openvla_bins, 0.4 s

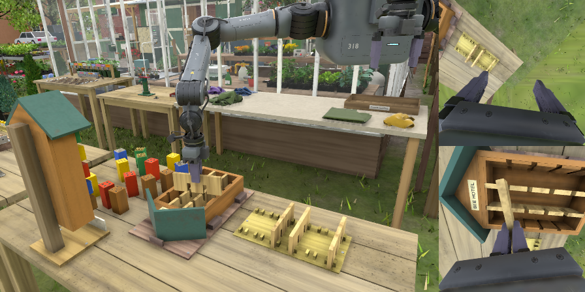R -76 107 1028, 5 93 37, 29 -37 88, 10. L 491 -234 858, 5 92 38, 100 -3 -5, 94. Base. Camera 657, -5 -92 -38

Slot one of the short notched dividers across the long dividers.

98 138 138 131 172 146 1 128 128 128 128 128 128 255 128 128 128
